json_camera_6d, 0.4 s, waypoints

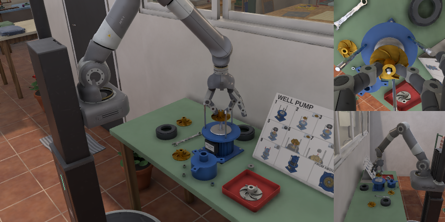R 235 -4 1463, 7 89 45, 99 -3 -10, 20, tips 0 -23 175, 30 95 177, 0 20 177, -30 95 176. Camera 891, -8 -89 -45
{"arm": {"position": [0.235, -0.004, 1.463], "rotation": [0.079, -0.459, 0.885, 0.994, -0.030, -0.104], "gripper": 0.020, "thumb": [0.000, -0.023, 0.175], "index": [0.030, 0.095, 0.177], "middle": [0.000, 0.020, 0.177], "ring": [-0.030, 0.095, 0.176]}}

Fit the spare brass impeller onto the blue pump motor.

{"arm": {"position": [0.239, 0.044, 1.488], "rotation": [0.066, -0.460, 0.885, 0.995, -0.040, -0.095], "gripper": 0.005, "thumb": [0.000, -0.013, 0.171], "index": [0.030, 0.094, 0.177], "middle": [0.000, 0.004, 0.171], "ring": [-0.030, 0.095, 0.177]}}
